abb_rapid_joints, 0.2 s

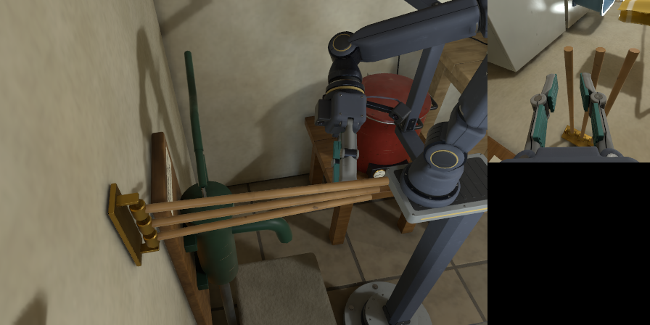R joints 34 -13 21 122 70 82 -25, 411 158 1278, 24 87 -44, -2 45 89, 30. Camera 600 529 1763, -6 -67 -74, -99 15 -6
MoveAbsJ [33.9,-13.0,20.9,121.5,70.3,81.6,-25.2], vmax, fine, tool0;
g_MoveTo 29.7;

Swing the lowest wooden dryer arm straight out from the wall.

MoveAbsJ [35.9,-13.4,16.1,118.6,67.4,88.5,-24.6], vmax, fine, tool0;
g_MoveTo 65.6;
